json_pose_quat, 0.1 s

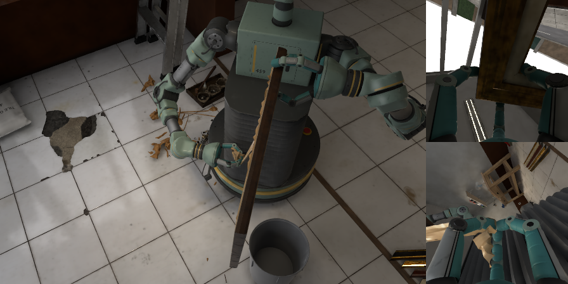R 360 -45 546, 1 100 1, -89 1 -45, 0, tips 0 -10 134, 5 3 134, -5 4 134. L 481 33 1123, -1 -100 1, 61 -1 -79, 76, tips 0 52 146, 35 -21 146, -42 -16 146. Camera 1131 64 1713, -57 -16 -81, -26 97 -1
{"right": {"position": [0.360, -0.045, 0.546], "rotation": [0.606, -0.596, 0.371, 0.373], "gripper": 0.000, "thumb": [0.000, -0.010, 0.134], "index": [0.005, 0.003, 0.134], "middle": [-0.005, 0.004, 0.134]}, "left": {"position": [0.481, 0.033, 1.123], "rotation": [0.228, 0.229, 0.665, -0.674], "gripper": 0.076, "thumb": [0.000, 0.052, 0.146], "index": [0.035, -0.021, 0.146], "middle": [-0.042, -0.016, 0.146]}}

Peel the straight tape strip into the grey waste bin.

{"right": {"position": [0.360, -0.046, 0.543], "rotation": [0.604, -0.597, 0.373, 0.373], "gripper": 0.024, "thumb": [0.000, 0.013, 0.115], "index": [-0.022, -0.012, 0.102], "middle": [0.019, -0.012, 0.104]}, "left": {"position": [0.480, 0.034, 1.127], "rotation": [0.234, 0.237, 0.664, -0.670], "gripper": 0.061, "thumb": [0.000, 0.011, 0.134], "index": [-0.006, 0.004, 0.123], "middle": [0.007, 0.004, 0.123]}}
